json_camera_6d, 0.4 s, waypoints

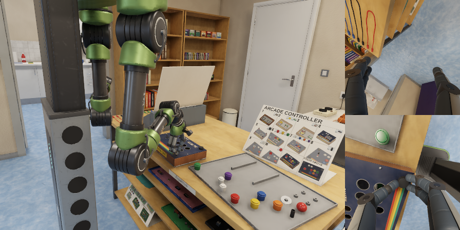R 22 174 1077, -4 96 29, -63 20 -75, 14, tips 0 -16 144, 12 15 146, -12 15 146. L -501 -24 1463, -20 64 74, -51 58 -63, 126, tips 0 75 145, 12 -74 147, -12 -74 147. Base. Camera 1366, 4 -96 -29
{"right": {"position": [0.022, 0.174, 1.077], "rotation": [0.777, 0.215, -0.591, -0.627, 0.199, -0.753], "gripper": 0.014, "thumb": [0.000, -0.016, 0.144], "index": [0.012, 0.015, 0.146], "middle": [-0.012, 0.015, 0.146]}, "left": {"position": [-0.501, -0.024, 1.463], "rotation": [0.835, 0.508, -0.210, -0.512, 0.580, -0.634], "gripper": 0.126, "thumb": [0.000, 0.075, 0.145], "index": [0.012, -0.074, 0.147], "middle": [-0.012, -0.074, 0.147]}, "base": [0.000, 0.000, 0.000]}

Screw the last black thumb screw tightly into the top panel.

{"right": {"position": [0.021, 0.182, 1.079], "rotation": [0.637, 0.251, -0.729, -0.770, 0.153, -0.620], "gripper": 0.000, "thumb": [0.000, -0.006, 0.140], "index": [0.012, 0.007, 0.143], "middle": [-0.012, 0.006, 0.143]}, "left": {"position": [-0.500, -0.024, 1.463], "rotation": [0.835, 0.509, -0.210, -0.512, 0.580, -0.633], "gripper": 0.126, "thumb": [0.000, 0.075, 0.145], "index": [0.012, -0.074, 0.147], "middle": [-0.012, -0.074, 0.147]}, "base": [0.000, 0.000, 0.000]}
